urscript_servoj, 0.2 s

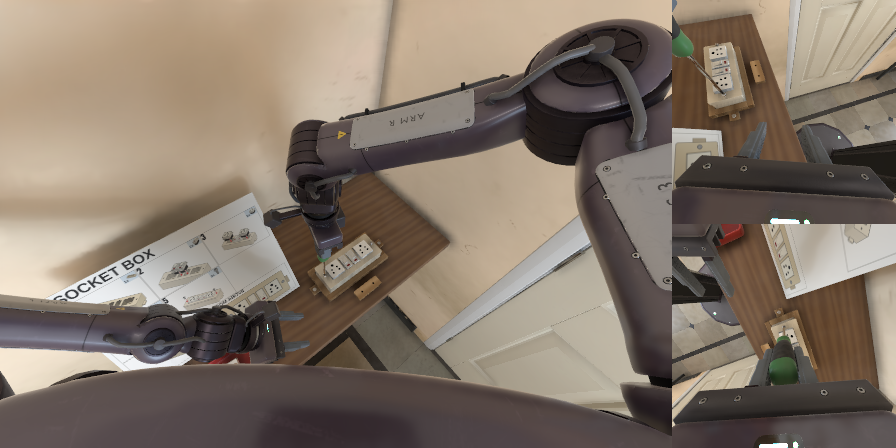R joints 101 -2 -119 88 -61 12 65, 433 57 212, 0 0 -100, 90 43 0, 29. L joints 58 68 -124 125 3 -15 -142, 275 96 112, 25 -62 -74, -94 -34 -4, 49. Torso joints 927. Base. Head 4 57. Camera 126 8 775, 55 4 -84, 7 -100 0
servoj([1.7609, -0.0393, -2.0689, 1.5301, -1.0697, 0.2016, 1.1309]) # right
rq_move(188) # right
servoj([1.0063, 1.1844, -2.1719, 2.1871, 0.0475, -0.2669, -2.4735]) # left
rq_move(140) # left
set_torso([0.927])
set_base([0.000, 0.000, 0.0000])
set_head([0.0696, 0.9874])

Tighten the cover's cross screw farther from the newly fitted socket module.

servoj([1.8394, -0.0786, -2.1608, 1.5527, -0.9602, 0.2714, 0.7057]) # right
rq_move(255) # right
servoj([1.0066, 1.1852, -2.1719, 2.1877, 0.0473, -0.2668, -2.4739]) # left
set_base([0.000, 0.000, -0.0002])
